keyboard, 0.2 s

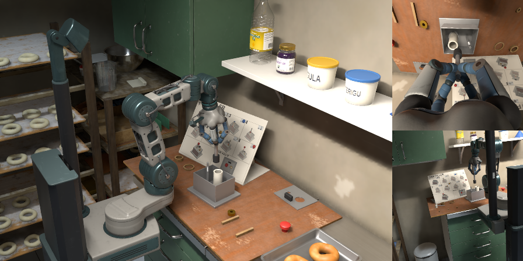R 79 849 1675, 16 97 15, 6 -16 98, 8, tips 0 -12 156, 14 0 156, 0 14 156, -13 0 156. Base. Camera 1117, 0 43 90, 100 0 0

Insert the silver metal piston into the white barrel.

> d6 f16 s11 e1 x8
